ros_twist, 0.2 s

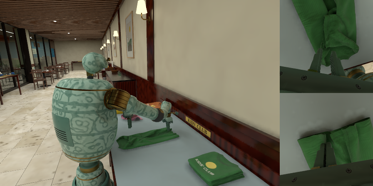R 624 -254 31, 9 -7 -99, -61 -80 0, 2. L 358 -55 108, -12 -16 -98, -87 -45 18, 21. Base. Camera -545 -838 659, 78 58 -23, 59 -80 -3

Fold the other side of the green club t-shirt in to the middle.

right_twist: {linear: {x: 0.011, y: 0.004, z: -0.020}, angular: {x: 0.00, y: 0.00, z: 0.00}}
right_gripper: {position: 0.000}
left_twist: {linear: {x: 0.000, y: 0.000, z: 0.000}, angular: {x: 0.00, y: 0.00, z: 0.00}}
left_gripper: {position: 0.021}
cmd_vel: {linear: {x: 0.000, y: 0.000}, angular: {z: 0.00}}
